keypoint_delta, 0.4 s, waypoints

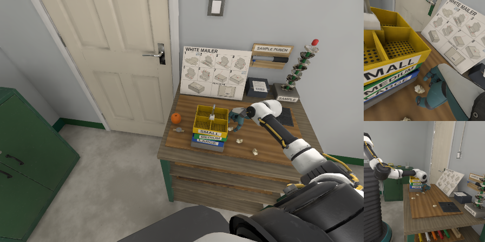R 257 649 532, -19 98 -10, -35 2 94, 30, tips 15 16 124, 15 79 126, 6 43 74, -10 40 66, -22 39 59. Base. Head -24 49. Camera 694, 0 76 65, 100 0 0

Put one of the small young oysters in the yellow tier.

R500519501495500509503500491t500505500i500490500m500500499r500500499l501499499 B500500500
